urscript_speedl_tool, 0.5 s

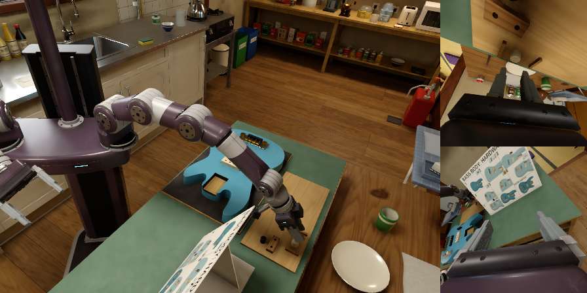R -417 595 485, 79 49 -37, -57 37 -73, 94. L 300 764 552, 55 82 -15, 25 1 97, 32. Base. Camera 1684, 4 61 79, 100 -6 0

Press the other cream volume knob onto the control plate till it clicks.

speedl(in_tool([0.000, 0.000, 0.000, 0.00, 0.00, 0.00]), a=5) # right
rq_move(0) # right
speedl(in_tool([0.028, -0.002, 0.039, -0.02, -0.01, -0.01]), a=5) # left
rq_move(169) # left
set_base([0.000, 0.000, 0.000])
